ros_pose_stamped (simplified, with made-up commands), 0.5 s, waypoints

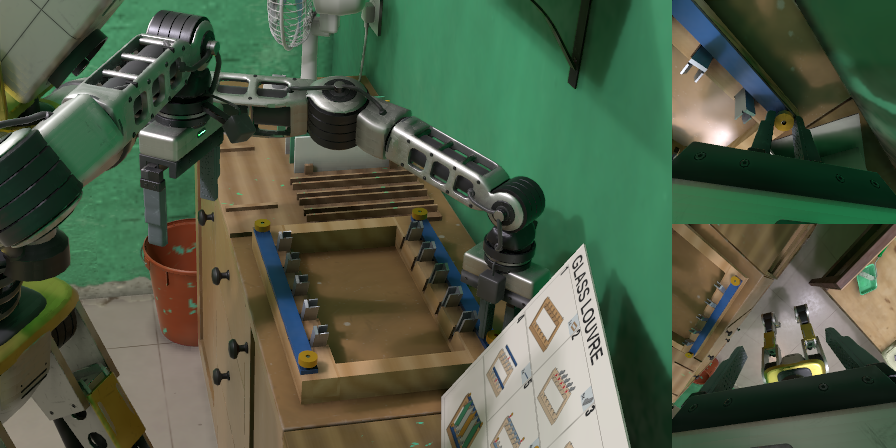R 278 -25 326, 0 0 -100, 0 -100 0, 110. L 611 261 72, 0 0 -100, 95 -30 0, 25. Base. Camera 829 -973 941, -31 81 -50, 92 38 5
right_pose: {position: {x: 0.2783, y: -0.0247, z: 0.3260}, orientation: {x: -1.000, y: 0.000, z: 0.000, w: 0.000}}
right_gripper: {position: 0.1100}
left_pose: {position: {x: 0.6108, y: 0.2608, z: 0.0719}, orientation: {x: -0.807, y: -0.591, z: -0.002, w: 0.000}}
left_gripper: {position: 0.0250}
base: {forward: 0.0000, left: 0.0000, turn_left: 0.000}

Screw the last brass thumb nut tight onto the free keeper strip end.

right_pose: {position: {x: 0.2782, y: -0.0246, z: 0.3260}, orientation: {x: -1.000, y: 0.000, z: 0.000, w: 0.000}}
left_pose: {position: {x: 0.6106, y: 0.2613, z: 0.0716}, orientation: {x: -0.627, y: -0.779, z: -0.001, w: 0.001}}
left_gripper: {position: 0.0400}
base: {forward: -0.0001, left: 0.0000, turn_left: 0.000}
